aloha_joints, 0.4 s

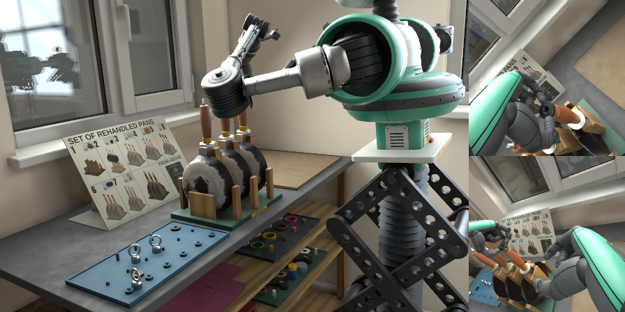R joints 76 105 -70 137 131 -25 32, 389 -182 383, 1 88 -47, 100 -2 0, 21, tips 14 22 125, 15 72 126, 6 43 74, -10 40 66, -22 39 59. L joints 79 28 -57 113 53 -101 57, 468 16 348, -3 -1 -100, -98 21 3, 13, tips 18 -27 106, 18 -66 108, 6 -45 62, -10 -43 56, -22 -42 51. Torso joints 287. Base. Camera -275 1145 490, 55 -80 -25, -83 -56 -6
[1.381, 0.485, -1.000, 1.975, 0.933, -1.761, 1.000, 0.13, 0.018, -0.027, 0.106, 0.018, -0.066, 0.108, 0.006, -0.045, 0.062, -0.010, -0.043, 0.056, -0.022, -0.042, 0.051, 1.332, 1.837, -1.230, 2.390, 2.294, -0.442, 0.551, 0.22, 0.014, 0.022, 0.125, 0.015, 0.072, 0.126, 0.006, 0.043, 0.074, -0.010, 0.040, 0.066, -0.022, 0.039, 0.059, 0.287, 0.000, 0.000, 0.000]

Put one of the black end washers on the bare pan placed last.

[1.372, 0.489, -1.005, 1.979, 0.925, -1.753, 1.002, 0.00, 0.017, -0.030, 0.104, 0.019, -0.060, 0.105, 0.006, -0.045, 0.062, -0.010, -0.044, 0.055, -0.021, -0.041, 0.052, 1.331, 1.836, -1.230, 2.390, 2.294, -0.442, 0.552, 0.22, 0.014, 0.022, 0.125, 0.015, 0.072, 0.126, 0.006, 0.043, 0.074, -0.010, 0.040, 0.066, -0.021, 0.040, 0.059, 0.287, 0.000, 0.000, 0.000]
